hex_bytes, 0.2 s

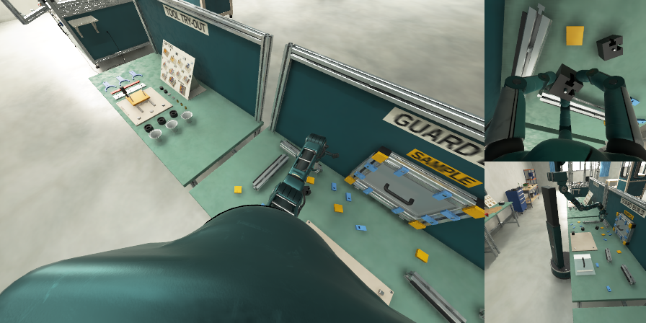R 336 724 437, 0 100 0, -76 0 -66, 40, tips 0 -26 151, 25 15 152, -26 15 152. Base. Camera 841, 0 85 53, 100 0 0

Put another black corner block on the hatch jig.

8E98497F38018008A5D4B80080080080080080080C8007F3800800800
